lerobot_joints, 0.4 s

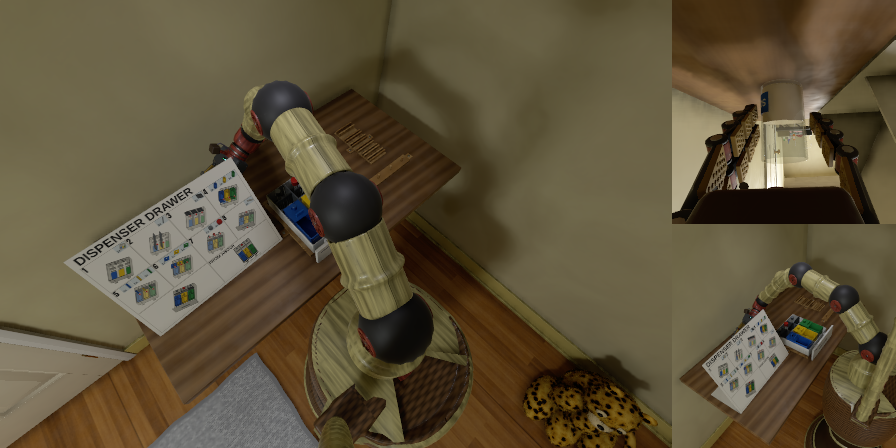R joints 11 51 24 64 61 75 41, 719 107 49, -2 87 -50, -100 -2 1, 62. Torso joints 208. Base. Camera 31 147 862, 36 -32 -87, -66 -75 0
{"j1.pos": 11.0, "j2.pos": 51.0, "j3.pos": 24.0, "j4.pos": 64.4, "j5.pos": 61.5, "j6.pos": 75.2, "j7.pos": 41.4, "grip.pos": 47, "t1.pos": 208.1, "forward.pos": 0.0, "left.pos": 0.0, "turn_left.pos": 0.0}

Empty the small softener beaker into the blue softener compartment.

{"j1.pos": 11.0, "j2.pos": 51.0, "j3.pos": 24.0, "j4.pos": 64.4, "j5.pos": 61.4, "j6.pos": 75.2, "j7.pos": 41.4, "grip.pos": 34, "t1.pos": 208.1, "forward.pos": 0.1, "left.pos": 0.1, "turn_left.pos": 0.0}
